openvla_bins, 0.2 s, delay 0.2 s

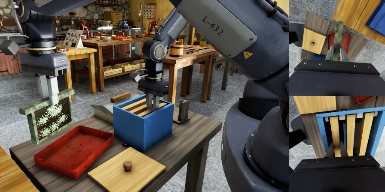R 30 54 778, -2 93 36, -75 -25 61, 19. L -249 8 542, -2 93 36, -92 -16 35, 19. Base. Camera 452, 2 -93 -36

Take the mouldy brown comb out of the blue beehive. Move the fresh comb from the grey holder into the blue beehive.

128 126 127 128 128 128 78 128 128 128 128 128 128 0 128 128 128
